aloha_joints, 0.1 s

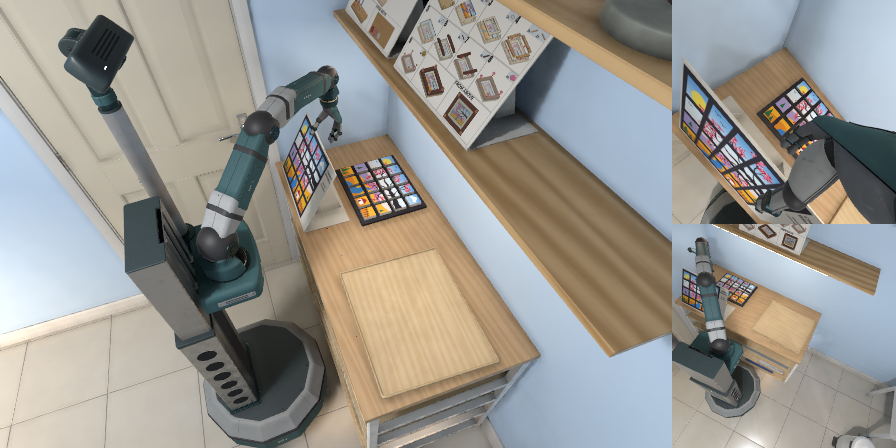R joints -39 47 53 80 35, 513 414 302, -60 -4 -80, 80 6 -60, 73, tips 15 3 125, 21 91 126, 4 91 126. Torso joints 677. Base. Camera 178 -784 1227, 19 62 -76, 93 -35 -6
[-0.688, 0.822, 0.928, 1.388, 0.616, 0.76, 0.015, 0.003, 0.125, 0.021, 0.091, 0.126, 0.004, 0.091, 0.126, 0.677, 0.000, 0.000, 0.000]

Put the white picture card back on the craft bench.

[-0.693, 0.672, 1.129, 1.338, 0.402, 1.00, 0.015, -0.012, 0.123, 0.021, 0.101, 0.125, 0.004, 0.106, 0.125, 0.677, 0.000, 0.000, 0.000]
